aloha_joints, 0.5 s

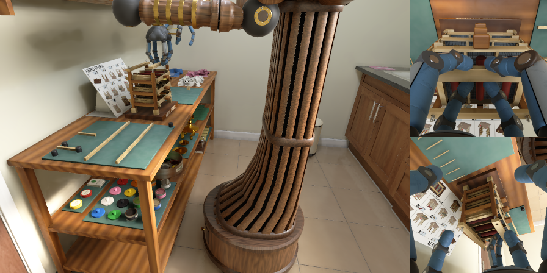R joints 88 86 -67 119 105 -99 -72, 517 -457 1179, 12 23 -97, -28 94 19, 140, tips 0 -80 179, 79 0 179, 0 79 179, -79 0 179. L joints 5 92 -84 98 93 -96 43, 557 -176 1092, 0 0 -100, -65 76 0, 32, tips 0 25 178, 26 1 177, -1 -26 178, -26 -2 178. Torso joints 334. Base. Camera 164 1143 1302, 10 -89 -44, -99 -11 0
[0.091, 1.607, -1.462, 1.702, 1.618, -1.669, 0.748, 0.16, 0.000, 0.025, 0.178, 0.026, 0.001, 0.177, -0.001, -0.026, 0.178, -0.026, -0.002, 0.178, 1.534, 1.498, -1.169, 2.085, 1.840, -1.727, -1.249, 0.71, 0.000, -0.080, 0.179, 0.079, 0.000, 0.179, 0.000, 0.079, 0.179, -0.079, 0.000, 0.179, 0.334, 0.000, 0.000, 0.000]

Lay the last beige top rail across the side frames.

[0.088, 1.597, -1.473, 1.701, 1.607, -1.669, 0.758, 0.09, -0.001, 0.018, 0.174, 0.017, -0.007, 0.173, 0.008, -0.016, 0.173, -0.014, 0.007, 0.172, 1.534, 1.498, -1.169, 2.085, 1.840, -1.727, -1.248, 0.72, 0.000, -0.080, 0.179, 0.079, 0.000, 0.179, 0.000, 0.080, 0.179, -0.079, 0.000, 0.179, 0.334, 0.000, 0.000, 0.000]
